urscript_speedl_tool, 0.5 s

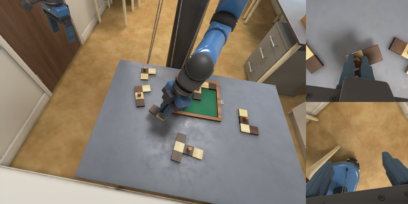R -364 449 601, -11 99 -9, -81 -4 59, 94. L 73 513 265, -34 93 -16, -43 0 90, 14. Base. Camera 580, 5 86 51, 100 -6 0

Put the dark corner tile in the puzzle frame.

speedl(in_tool([0.000, 0.000, 0.000, 0.00, 0.00, 0.00]), a=5) # right
rq_move(0) # right
speedl(in_tool([-0.093, 0.066, -0.037, -0.28, 0.01, 0.67]), a=5) # left
rq_move(255) # left
set_base([0.000, 0.000, 0.000])
